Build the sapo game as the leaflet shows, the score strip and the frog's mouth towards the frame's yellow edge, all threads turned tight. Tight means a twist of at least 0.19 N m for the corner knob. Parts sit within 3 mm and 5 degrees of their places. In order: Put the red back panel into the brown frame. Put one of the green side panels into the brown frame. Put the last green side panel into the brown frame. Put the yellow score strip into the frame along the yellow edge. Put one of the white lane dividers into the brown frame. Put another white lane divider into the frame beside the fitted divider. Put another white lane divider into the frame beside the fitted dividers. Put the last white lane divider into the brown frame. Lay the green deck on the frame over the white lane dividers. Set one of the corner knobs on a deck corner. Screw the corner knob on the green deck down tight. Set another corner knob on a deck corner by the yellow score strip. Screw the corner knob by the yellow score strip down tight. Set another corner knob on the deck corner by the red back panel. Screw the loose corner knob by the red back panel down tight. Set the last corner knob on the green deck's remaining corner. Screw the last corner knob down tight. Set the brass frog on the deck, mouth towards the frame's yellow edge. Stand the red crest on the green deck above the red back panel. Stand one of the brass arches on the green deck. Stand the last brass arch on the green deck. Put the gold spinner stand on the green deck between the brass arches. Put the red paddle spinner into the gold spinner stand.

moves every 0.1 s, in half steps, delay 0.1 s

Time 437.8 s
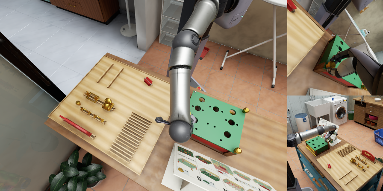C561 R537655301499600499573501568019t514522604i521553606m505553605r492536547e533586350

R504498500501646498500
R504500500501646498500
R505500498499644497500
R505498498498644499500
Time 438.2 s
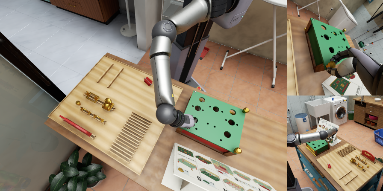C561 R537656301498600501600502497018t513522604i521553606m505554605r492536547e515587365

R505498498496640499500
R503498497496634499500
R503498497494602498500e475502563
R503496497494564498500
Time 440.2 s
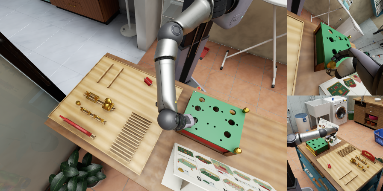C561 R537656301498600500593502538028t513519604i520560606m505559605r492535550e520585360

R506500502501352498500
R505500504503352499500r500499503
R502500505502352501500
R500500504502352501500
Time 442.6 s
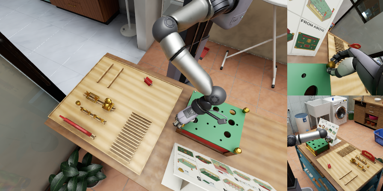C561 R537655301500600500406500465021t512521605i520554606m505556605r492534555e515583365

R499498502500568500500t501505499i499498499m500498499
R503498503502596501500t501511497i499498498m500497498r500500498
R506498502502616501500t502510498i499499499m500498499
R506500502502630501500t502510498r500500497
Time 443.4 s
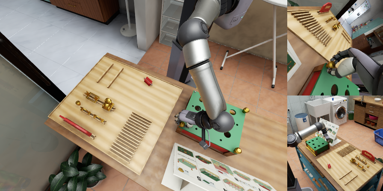C561 R537655301500600500426500568019t512522604i520553606m505554605r492534551e535576349

R504498501502640501500i499494498r500500498
R504500501502640501500m499495498r500500498
R504498501500640500500
R504498501500640500500
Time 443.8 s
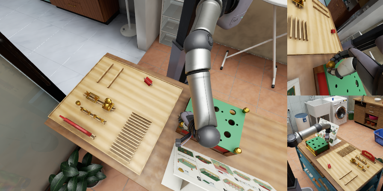C561 R537655301500600500493500600019t512523604i520554606m505554605r492534549e541583346

R504498501500640500500r500501499
R504498501500640500500
R504496501500640500500
R504496501501642498500
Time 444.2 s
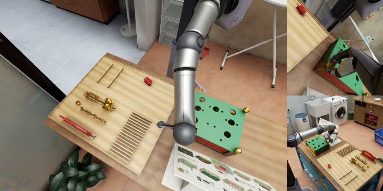C561 R537655301499600499563501578019t513523604i520554606m505553604r492535548e536586348

R504496501501642498500r500501499
R504496501501642498500
R506498500501640498500e396548623
R506498500501640498500
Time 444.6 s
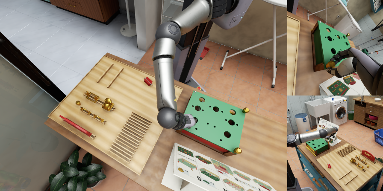C561 R537656301498600500599502513019t513523604i520554606m505554605r492536547e518586362

R504496500499640497500
R504496500498638499500
R503494499498632499500
R503494499496600499500
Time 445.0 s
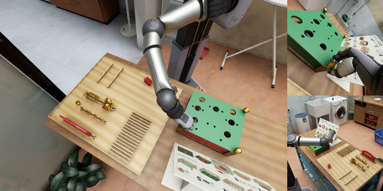C561 R537656301499600502582502442019t512522604i520553605m505553604r492536547e506594381

hold
R504494500496526499500
hold
hold
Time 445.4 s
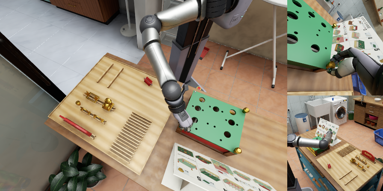C561 R537656301501600500557500418019t511522604i520553605m505553604r492536547e503595388

R504496500
Rt503511498i499496499m500497499
R504496500501486503500t501504499i500498499m500499499
R504498500501468503500t500499500i500501500m500501500
R504500501501434503500t500498500i500502500m500502500
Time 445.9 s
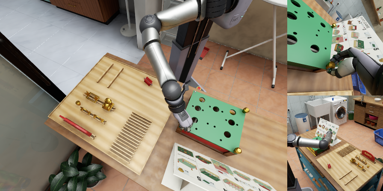C561 R537655301501600500557499418019t511521604i520553605m505553604r492536547e503596388

R504500501501400503500t500498500i500504500m500503500
R502500501500374500500t500498500i500504500m500504500
R502498501499358497500t500499500i500504500r500500501
R500494500497352497500t501500500i500503500r500499504
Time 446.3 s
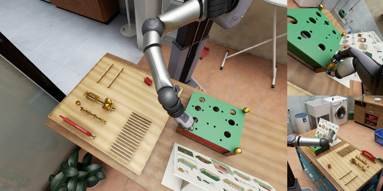C561 R538656301499600502587502450026t511518605i520556605m505556604r492536547e506594381

R500492500495350496500t501501500m501502501r500498505
R501490498495348496500r500498505e621458365
R505494498497348497500i500501500r500499504e630490381
R509498499499348497500r500500503
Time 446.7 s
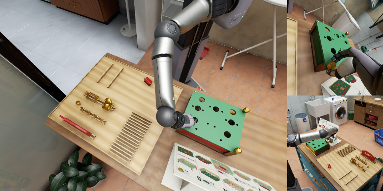C561 R536656301498600500596501527028t512519605i520559605m505559605r492534552e520584360

R507500503501348498500r500500502
R505500504503348499500
R502500505502348501500r500500501
R500500504502348501500
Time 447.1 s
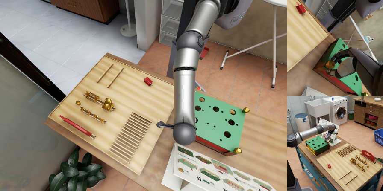C561 R537655301500600499547501588028t512519605i520560605m506559605r492534555e537586347

R499500504500348500500
R499498502500348500500
R499496502500348500500
R499496502500348500500
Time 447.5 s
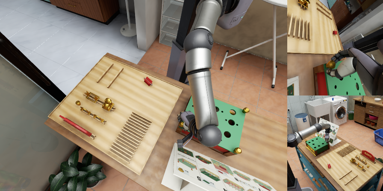C561 R537656301500600500468501595028t512519605i520560605m506559605r492534555e541581346

R500496500500348500500
R502498501498348499500
R502498501498350499500
R504498501498364499500
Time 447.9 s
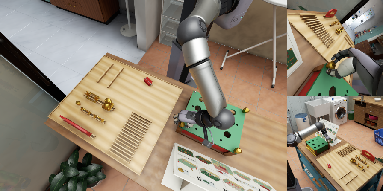C561 R536655301500600500409500541028t512519605i520560605m506559605r492534556e533574351

R506498502498382499500
R506498500498398499500t500501500e411582579
R509500499497414501500e420626585
R507500498497442501500
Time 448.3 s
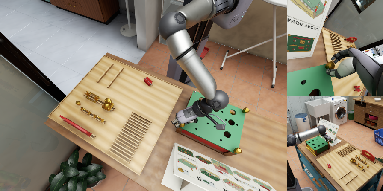C561 R536655301501600501403501475029t513518605i520560605m506559605r492534556e519578362

hold
hold
R502498501
hold
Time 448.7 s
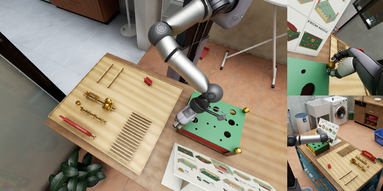C561 R537655301500600500413500451028t513519605i520560605m506559605r492534556e512592370

hold
R501498503500504500500t500506500i500496500m500495500
R501498503500508500500
R502498501500516500500i500496500m500495500
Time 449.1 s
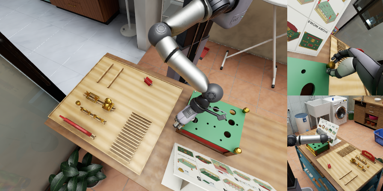C561 R537655301500600500413500451026t513520605i520559605m506558605r492534556e512592370

R500500500500524500500t500500499i500496500m500497500e523432462
R499500502502546501500i500496500m500499499
R499500502502568501500i500495500
R502498501502598501500t501504500i499500500m500498500
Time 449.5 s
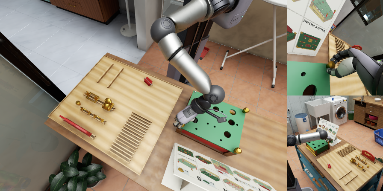C561 R537655301501600500407500462022t512520605i520554605m506555606r492534556e515583366

R504498501500620500500t501510498i499499499m500496499r500500499
R506498502500634500500t502515497i499498499m499494498r500500497
R506500502500640500500i500496499
R504500501502642501500t503513497
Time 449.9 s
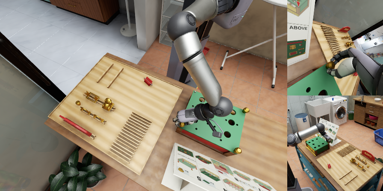C561 R536655301501600500402501518020t511521604i520553605m505552605r492534554e528573354

R504498501502644501500i499495498r500500498
R504498501502644501500r500500498
R504498501500644500500m500495498r500500498
R504498501500644500500r500500498
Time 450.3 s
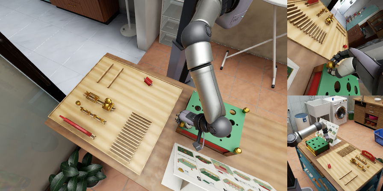C561 R537655301500600500442500581019t511522604i520553605m505553605r492534551e539577347

R502498501500644500500
R501498503500644500500r500500498
R501498503500644500500
R501498503501644498500
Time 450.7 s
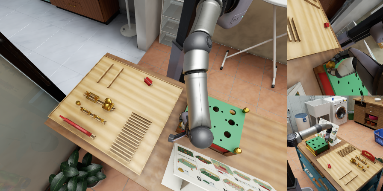C561 R537655301500600499515501599019t512522604i520554605m505553605r492534549e541585346

R501496503503644499500t502511498r500501499
R502496501503644499500
R502496501503644499500
R503496503501644498500
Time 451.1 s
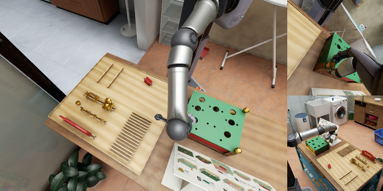C561 R537656301499600499580501560019t511522604i520554605m505553605r492535548e529585352

R505498504501644498500t502510497i499493498r500501499
R506498502499644497500e403564638
R506496500498644499500
R504494500498640499500
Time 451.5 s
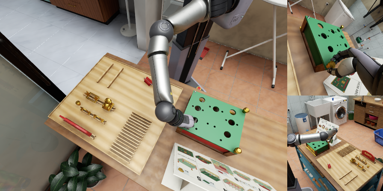C561 R537656301499600501599501487019t510522604i520553605m505553605r492536547e511590371

R502496501497634501500
R504494501496602499500
R504494501494562498500
R504494501496528499500
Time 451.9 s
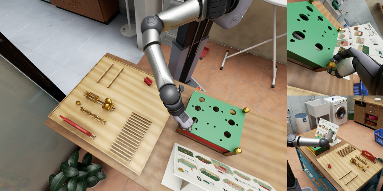C561 R537656301499600502566502425019t510522604i520553605m505553605r492536547e504594386

hold
hold
hold
hold
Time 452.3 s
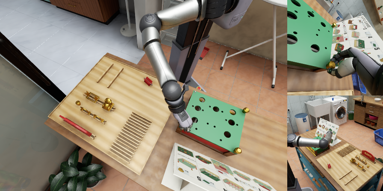C561 R537656301500600501557500418019t510522604i520553605m505553605r492536547e503594388

R506496502498484499500t503510498i499495499
R506496502500462500500t501504499i500498499m500498499
R504498501499426502500t500499500i500501500m500501500
R505498504499394502500t500498500i500502500m500502500
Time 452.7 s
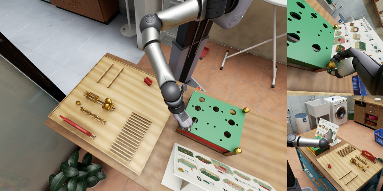C561 R537656301500600501565500424020t511521604i520553605m505553605r492536547e503594387

R503498503498370499500t500497500i500503500m500503500
R502496501499358497500i500503500
R500494500497352497500
R501492498497352497500m500501500
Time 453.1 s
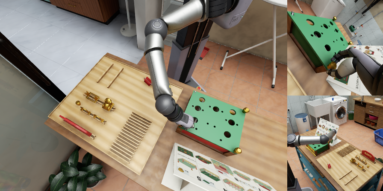C561 R537657302499600502598502480026t510519604i520557605m505557605r492536547e509592375

R501492498497352497500t501500500i500501500m500502500r500499503
R505494498497350497500
R506496500499350497500r500499503
R506498502501350498500i500501500m500501500r500499502
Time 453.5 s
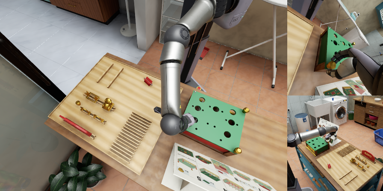C561 R537655301499600499583501556027t511518604i520558605m505558605r492535549e525584355

R503500503501350498500m501501500r500499503
R500500504502350501500t501500500r500500504
R500500504500350500500
R499498502500350500500i500501500r500500503
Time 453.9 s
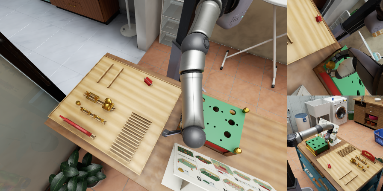C561 R537656301500600499517501599028t512518604i520559605m505559605r492534553e539585346

R499498502500350500500
R499496502499350502500
R500496500499350502500
R502496501498350499500
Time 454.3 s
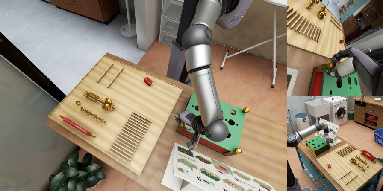C561 R537656301500600500441500580029t512518604i520560605m505559605r492534555e539579347

R502498501500350500500
R502498501498352499500
R504498500500364500500
R504498500498378499500t500501500e409548574
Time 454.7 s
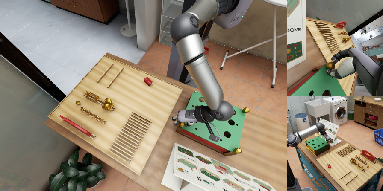C561 R536655301500600500401500513029t512518604i520560605m505559605r492534556e529574354

R508500501498388499500
R511500500498392499500e409646608
R511500500498390499500t500502500e429660616
R504496500497386501500t500501500
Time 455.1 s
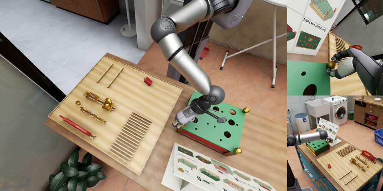C561 R538656301502600501412502453029t512519604i520560605m505559605r492534556e514585367

R494494500495376502500
R493494502495364502500
R493494502495356502500
R494494500495370502500e483516566
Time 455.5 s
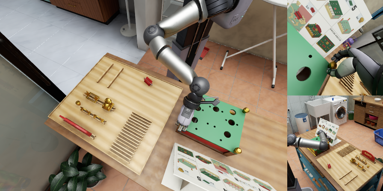C561 R538656301502600502461503408028t513519604i520560605m506560605r492534556e507604384

R494494498493410502500
hold
hold
hold
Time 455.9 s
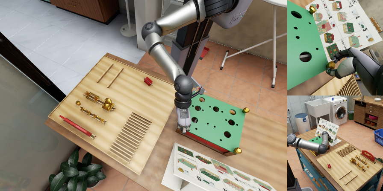C561 R537655301500600500508500400028t513519604i520560605m506560605r492534556e505606392

hold
hold
R502500501502502501500t500504500i500497500m500496500
R502500501502506501500
R502498501502514501500t500499500i500497500m500496500
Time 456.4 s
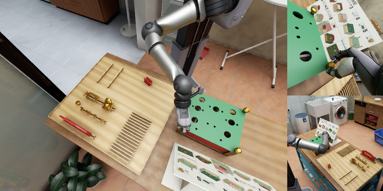C561 R537655301500600500509500400025t513520604i520558605m506558605r492534556e505606393

R502498501500524500500t500499500i500497500m500495500
R503498499500546500500i500497500
R502500501500568500500i500497500m500495500
R502500501500598500500i500496500m500501500e512492453
